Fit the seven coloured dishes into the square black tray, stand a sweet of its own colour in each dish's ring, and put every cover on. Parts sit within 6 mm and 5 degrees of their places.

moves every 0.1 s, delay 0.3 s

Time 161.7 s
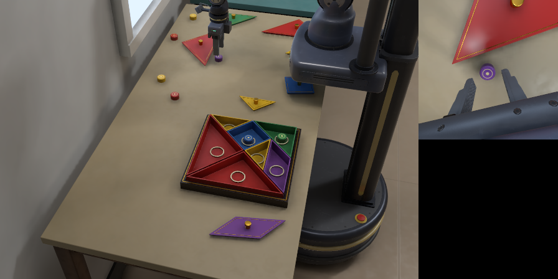C543 R503761647499600500531500595046e534624637

hold
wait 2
R501506500
R501512500
R500515500
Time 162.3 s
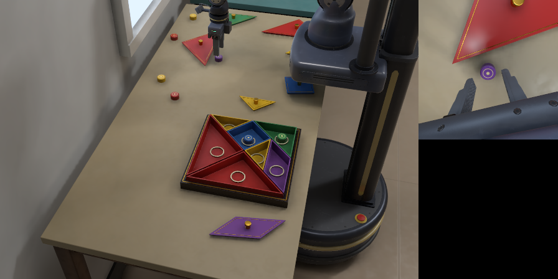C543 R503761646499600500531500595046e534624637

R500514500
R501511500
R501507500
hold
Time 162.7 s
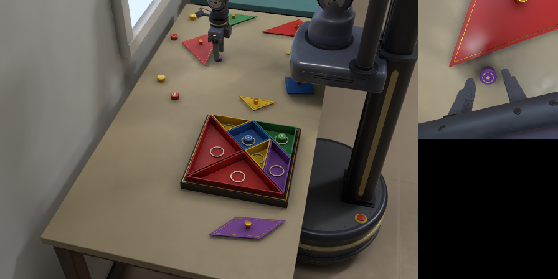C543 R503766646499600500531500595046e531627638

hold
R501499500500500500481
hold
hold
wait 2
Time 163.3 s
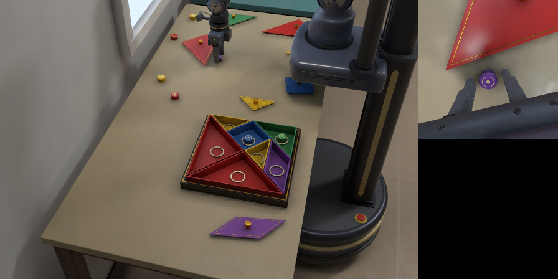C543 R503769646499600500531500595046e529630638

hold
hold
hold
hold
hold
